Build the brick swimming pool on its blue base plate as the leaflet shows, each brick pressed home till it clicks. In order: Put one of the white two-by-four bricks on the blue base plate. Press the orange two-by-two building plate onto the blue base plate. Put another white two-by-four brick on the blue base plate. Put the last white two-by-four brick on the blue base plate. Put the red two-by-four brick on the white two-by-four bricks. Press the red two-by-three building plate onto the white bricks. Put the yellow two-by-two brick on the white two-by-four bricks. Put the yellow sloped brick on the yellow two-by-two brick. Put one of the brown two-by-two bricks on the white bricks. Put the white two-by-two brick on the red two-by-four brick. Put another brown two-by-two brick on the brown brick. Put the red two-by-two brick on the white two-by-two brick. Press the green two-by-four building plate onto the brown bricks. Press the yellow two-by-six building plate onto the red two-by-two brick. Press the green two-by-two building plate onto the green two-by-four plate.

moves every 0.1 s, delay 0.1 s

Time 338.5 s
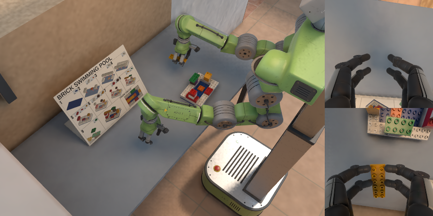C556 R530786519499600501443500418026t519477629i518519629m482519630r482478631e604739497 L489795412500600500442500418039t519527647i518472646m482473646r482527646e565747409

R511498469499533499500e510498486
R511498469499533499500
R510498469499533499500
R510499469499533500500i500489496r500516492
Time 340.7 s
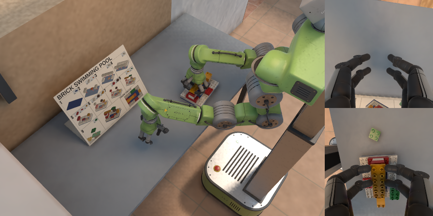C556 R542790476500600498420501560026t519477630i518519630m482520630r482478631e619736481 L489795412500600500442500418039t519527647i518472646m482473646r482527646e565747409

R502500500499500500500
hold
hold
R501500500501499499500t500506497i500486493m500486493r500518489
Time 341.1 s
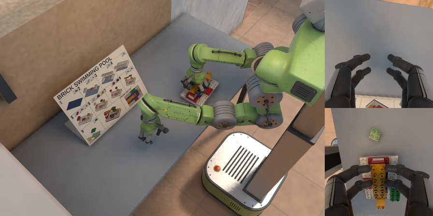C556 R542790476500600497420502560026t519477630i518519630m482520630r482478631e619736481 L489795412500600500442500418039t519527647i518472646m482473646r482527646e565747409

R501501500502499499500t500507497i500485492m500485492r500520488
R501501500502499499500m500484492
R501502500
R501505500
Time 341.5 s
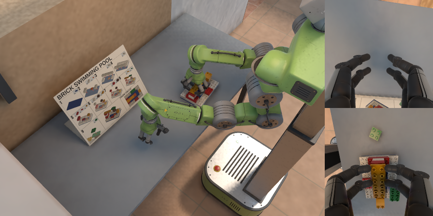C556 R542791476502600499419502559026t519477630i518519630m482520630r482478630e618736481 L489795412500600500442500418039t519527647i518472646m482473646r482527646e565747409

R502506500
R502508500
R502510500i500484492
R502509500
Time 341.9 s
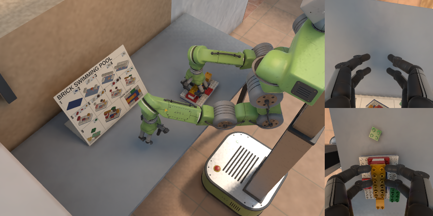C556 R542792476502600499419502558026t519477629i518519630m482520630r482478630e618737481 L489795412500600500442500418039t519527647i518472646m482473646r482527646e565747409

Rt500508497i500483492m500483492r500521488
Rt500509496i500483491m500482491r500522487
Ri500482491
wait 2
R502503500
R502500500t500507498i500486494m500486494r500517491
R502499500t500502499i500495498m500495498r500506497
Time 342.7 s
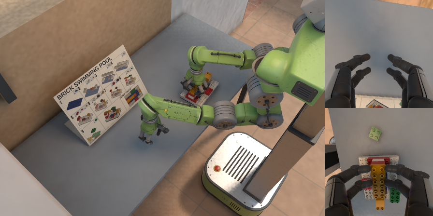C556 R542792476502600499419502558026t519477629i518519630m482520630r482478630e618737481 L489795412500600500442500418039t519527647i518472646m482473646r482527646e565747409

Rt500499500i500501500m500501500r500499500
Rt500498500
Rt500497500i500502500m500502500r500498500
Rt500497500i500503500m500503500r500497500
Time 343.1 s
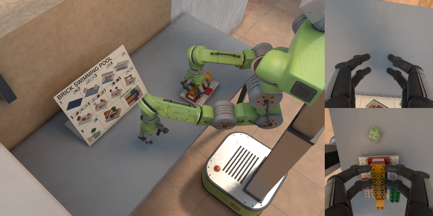C556 R542792476502600499419502558028t519476630i518520630m482520630r482478630e618737481 L489795412500600500442500418039t519527647i518472646m482473646r482527646e565747409

Rt500496500i500505500m500505500r500496500
Rt500498500
R501499500i500505500m500504500
Rr500498500
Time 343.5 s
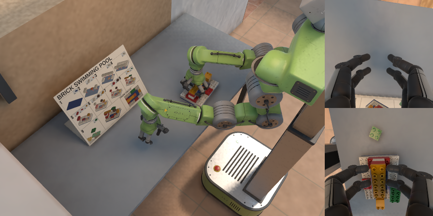C556 R542792476502600499419502559036t519472630i518524630m482525630r482474630e618736481 L489795412500600500442500418039t519527647i518472646m482473646r482527646e565747409

Rt500500501i500502501m500502501r500499500
hold
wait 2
R501493500
R501486500
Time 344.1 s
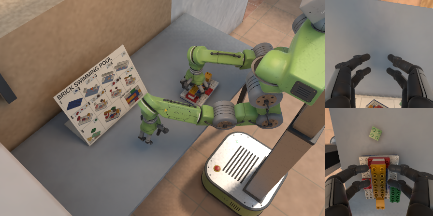C556 R542791476502600499419502559039t519472631i518527631m482527631r482473630e618736481 L489795412500600500442500418039t519527647i518472646m482473646r482527646e565747409

R501482500
R497481501t500504500i500497500m500497500r500503500
R478489506500498501500t500506500i500495500m500495500r500505500
R456498512501495502500
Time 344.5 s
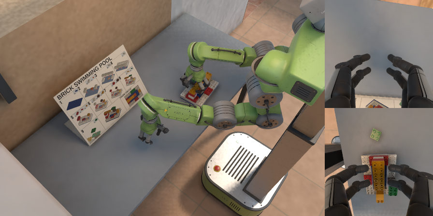C556 R540784476502600499419502558036t519474631i518526631m482526631r482474630e613732481 L489795412500600500442500418039t519527647i518472646m482473646r482527646e565747409

R444504515501494502500t500504498i500493497m500493497r500506497
R442506515500494502500t500499500i500499500m500499500r500501500
R446508511500493502500t500500499i500495498m500495498r500504498
R451510507500492502500t500505498i500489496m500489496r500511496
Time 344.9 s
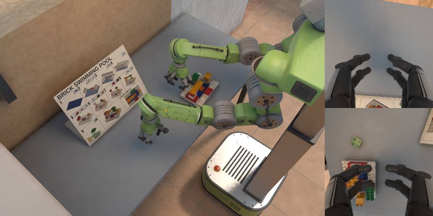C556 R516787482502600500414502551027t519478630i518521629m482521630r482479629e590726483 L489795412500600500442500418039t519527647i518472646m482473646r482527646e565747409

R476512492500492503500t500501500i500498500m500498500r500502500
R511514471500491503500t500499501i500505502m500505502r500496502
R536516458500492502500m500508503
R544514456500493502500i500505502r500495502
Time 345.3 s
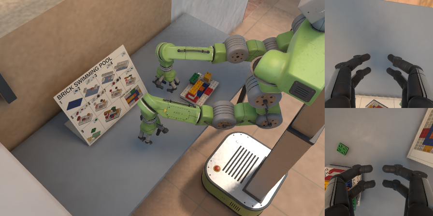C556 R511793475501600500408501539024t519479630i518519629m482519630r482481629e591730478 L489796412500600500442500418039t519527647i518472646m482473646r482527646e565747409

R541514461500494501500
R535514468500495499500
R526512476500496499500
R518509483
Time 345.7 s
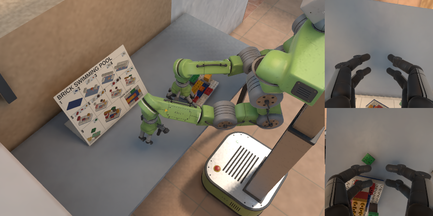C556 R527798459499600500405499531028t519478630i518522631m482522630r482478630e605738473 L489795412500600500442500418039t519527647i518472646m482473646r482527646e565747409

R510504491500499499500
R505501496
hold
hold
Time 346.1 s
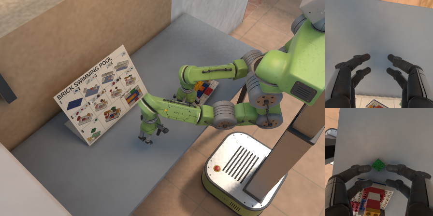C556 R531800455500600501405500530028t519478630i518522631m482522630r482478630e606738472 L489795412500600500442500418039t519527647i518472646m482473646r482527646e565747409

hold
hold
R501509501
R501518501
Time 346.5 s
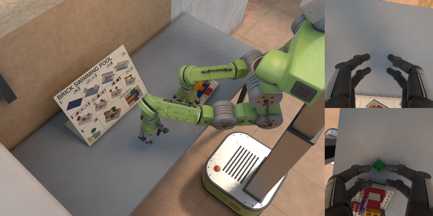C556 R531801455500600500405500530028t519478630i518522631m482522630r482478630e606739472 L489795412500600500442500418039t519527647i518472646m482473646r482527646e565747409

R501520500
R501517500
R502516500
R502516500
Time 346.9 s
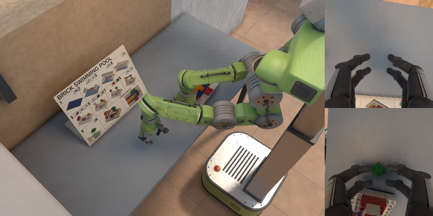C556 R531809455500600500405500530028t519478630i518522631m482522630r482478630e606743472 L489795412500600500442500418039t519527647i518472646m482473646r482527646e565747409

R501512500
R501507500
R502504500
Ri500501501
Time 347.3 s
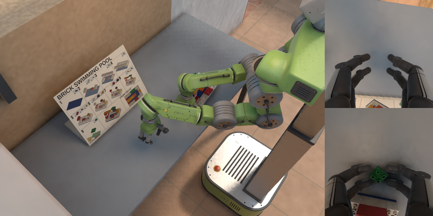C556 R530813455500600500405500530027t519478630i518521630m482522630r482478630e606744472 L489795412500600500442500418039t519527647i518472646m482473646r482527646e565747409

Rt500506501i500495501m500495501r500505501
Rt500511501i500490501m500489501r500510501
Rt500502499i500497499m500497499r500503499
Rt500504498i500493497m500493497r500507497
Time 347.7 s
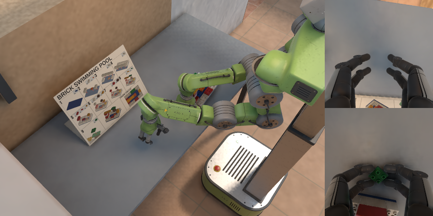C556 R530813455499600500405499530013t519486630i518515630m482515630r482484630e606744472 L489795412500600500442500418039t519527647i518472646m482473646r482527646e565747409

Rt500506496i500489494m500489494r500511494
Ri500488495m500489495
R502502501
Rm500490495r500510495
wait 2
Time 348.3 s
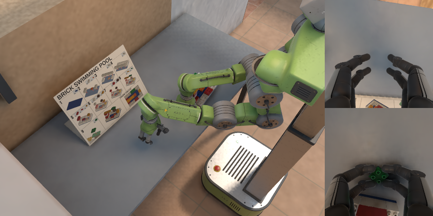C556 R530814455500600500405500530011t519486629i518513629m482514629r482486629e606744472 L489795412500600500442500418039t519527647i518472646m482473646r482527646e565747409

R502499501
R502494501
R502487500
R500480501
R492468507500499500500
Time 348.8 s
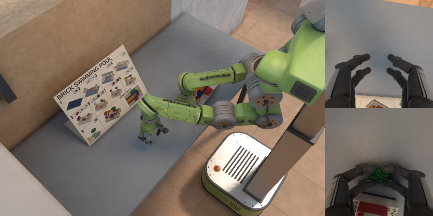C556 R531810456500600500405500530011t519486629i518513629m482513629r482485629e606742472 L489795412500600500442500418039t519527647i518472646m482473646r482527646e565747409

R482458516500497500500
R475458528500495500500
R474466539500493500500
R478478548500489500500
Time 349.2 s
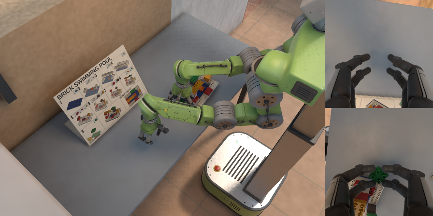C556 R522794465500600500403500524011t519486629i518513629m482513629r482485629e597732476 L489795412500600500442500418039t519527647i518472646m482473646r482527646e565747409

R486488554500487500500
R505492554500486500500
R524491550500485501500
R541494541501486501500
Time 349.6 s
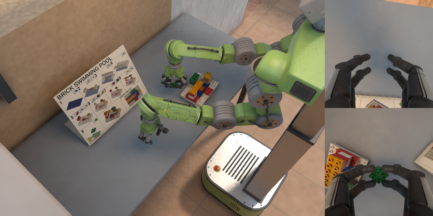C556 R519788488500600499400500504011t519486629i518513629m482513629r482485629e599732486 L489795412500600500442500418039t519527647i518472646m482473646r482527646e565747409

R551498531501488500500
R548506519500491499500
R540512510500494499500
R528514503
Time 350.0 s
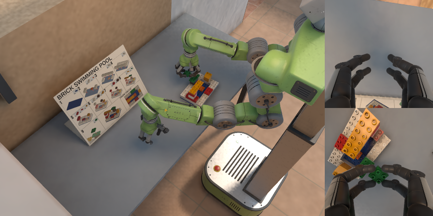C556 R539789500498600499401498488011t519486629i518513629m482513629r482485629e617739489 L489795412500600500442500418039t519527647i518472646m482473646r482527646e565747409

R518512500501499498500
R509507499
hold
hold
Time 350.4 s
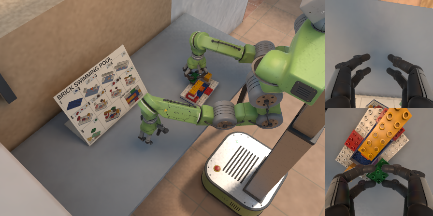C556 R545793500500600500401500486011t519486629i518513629m482513629r482485629e621741488 L489795412500600500442500418039t519527647i518472646m482473646r482527646e565747409

R502499500
hold
R501502500499499499500
R501505500498499498500
Rt499507496i500490494m500491496
